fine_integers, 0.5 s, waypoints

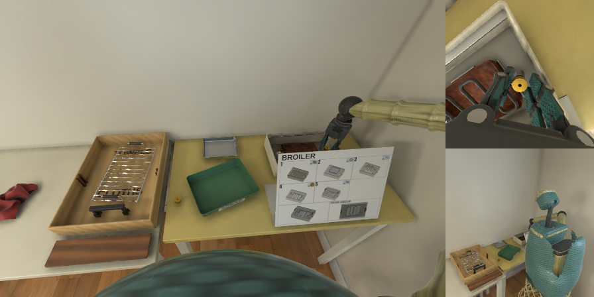R 740 -561 80, -1 0 -100, -74 -67 0, 33. Base. Head -4 47. Camera 130 -7 763, 68 -5 -73, -7 -100 0
73987,-56108,7971,-28668,12802,104,3333,0,0,0,-683,8207

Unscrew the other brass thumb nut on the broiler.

73959,-56169,7900,-18469,25428,66,3336,0,1,0,-679,8225
